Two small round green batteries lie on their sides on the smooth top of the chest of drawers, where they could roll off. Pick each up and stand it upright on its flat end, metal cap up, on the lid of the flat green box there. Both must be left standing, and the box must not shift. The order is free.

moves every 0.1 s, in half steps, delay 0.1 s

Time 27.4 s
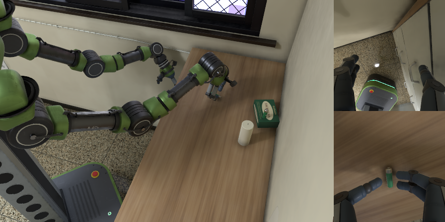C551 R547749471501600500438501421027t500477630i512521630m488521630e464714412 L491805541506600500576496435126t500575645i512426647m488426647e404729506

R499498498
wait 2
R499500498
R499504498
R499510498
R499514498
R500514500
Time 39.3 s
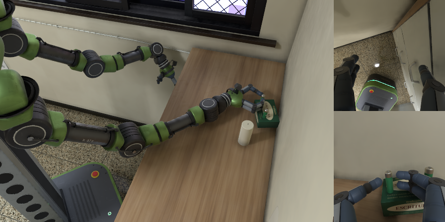C551 R591736452600500494494500400027t500477630i512521631m488521631e457729399 L491805541506600500576496435126t500575645i512426647m488426647e404729506

R474488500
R469480501t500495500i500505500m500505500
R465468501t500491500i500509500m500509500
R462454501
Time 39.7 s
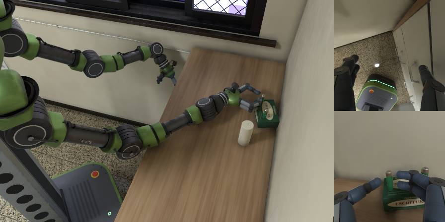C551 R588734452600500494494500400031t500475630i512523631m488524631e454732399 L491805541506600500576496435126t500575645i512426647m488426647e404729506

R455432501500500500500
R452418500
R452410500
R457416500
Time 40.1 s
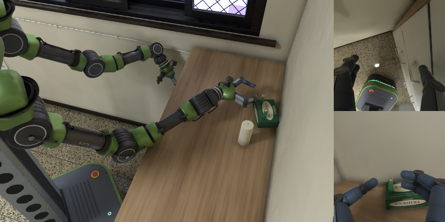C551 R581724452600500495495500400044t500469630i512530631m488530631e449736397 L491805541506600500576496435126t500575645i512426647m488426647e404729506

R466430499
R475448498
R484468498
hold
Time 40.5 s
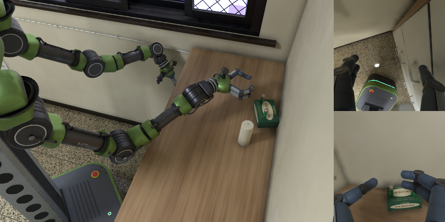C551 R576714453600500494494500400045t500468630i512530631m488530631e447737397 L491805541506600500576496435126t500575645i512426647m488426647e404729506

hold
R497496499
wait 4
R499500498
R500500500
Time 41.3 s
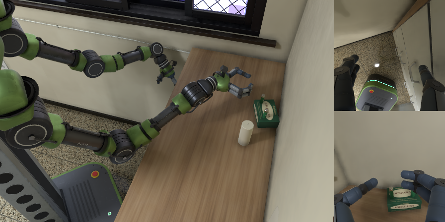C551 R575713453600500494494500400045t500468630i512530631m488530631e446737398 L491805541506600500576496435126t500575645i512426647m488426647e404729506

hold
hold
hold
hold
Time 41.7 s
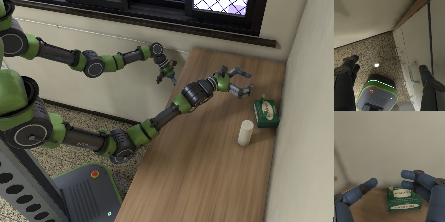C551 R576713453600500494494500400045t500468630i512530631m488530631e447737398 L491805541506600500576496435126t500575645i512426647m488426647e404729506

hold
hold
hold
hold
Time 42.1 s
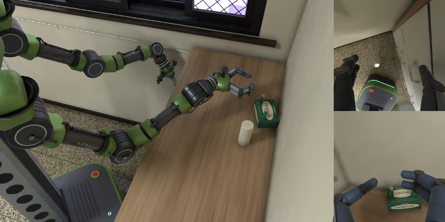C551 R576713453600500494494500400045t500468630i512530631m488530631e447737398 L491805541506600500576496435126t500575645i512426647m488426647e404729506

done
